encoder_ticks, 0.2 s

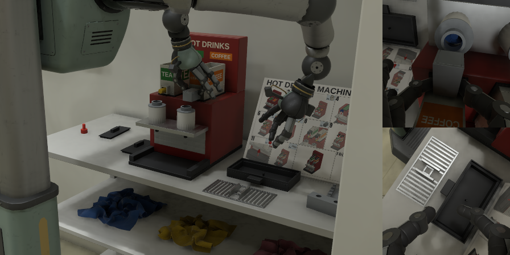R joints 83 48 -105 71 -73 26 72, 525 -323 150, -21 35 -91, 75 65 8, 28, tips 0 -24 144, 23 102 129, 0 22 146, -23 103 129. L joints 104 7 -111 103 -65 -10 101, 522 -39 249, 31 -8 -95, -9 99 -11, 25, tips 0 22 143, 23 -78 145, 0 -20 146, -23 -78 145. Torso joints 841. Base. Camera -629 -861 576, 77 56 -30, 59 -81 2
2997,2598,850,2861,1222,2346,2862,28,0,-24,144,23,102,129,0,22,146,-23,103,129,3227,2128,783,3221,1306,1939,3199,25,0,22,143,23,-78,145,0,-20,146,-23,-78,145,841,0,0,2048

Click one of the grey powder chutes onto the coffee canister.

2998,2604,853,2873,1222,2342,2866,29,0,-24,144,23,102,129,0,22,146,-23,102,129,3232,2131,786,3232,1301,1935,3207,10,0,-13,125,23,-78,145,0,30,111,-23,-78,145,841,0,0,2048
